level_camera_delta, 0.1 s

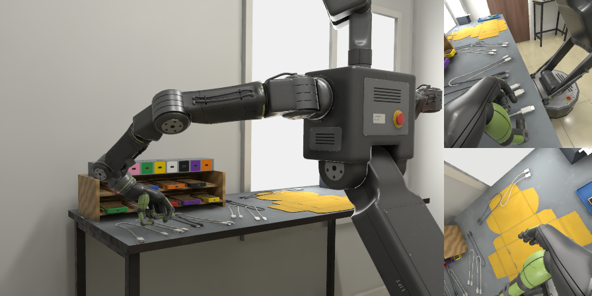R 461 33 1800, -72 42 -55, -5 77 64, 96, tips 15 -12 123, 21 106 124, 4 106 125, -13 107 122, -28 104 102. L -175 276 1201, 32 89 -34, -76 3 -64, 17, tips 17 -24 106, 17 -68 108, 6 -43 74, -10 -40 66, -21 -39 60. Base. Camera 303, 0 5 100, 100 -1 0

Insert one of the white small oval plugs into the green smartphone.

R500500500 L504504507498500502498t500501500i500502500m500499500r500501500l500501500 B500500500
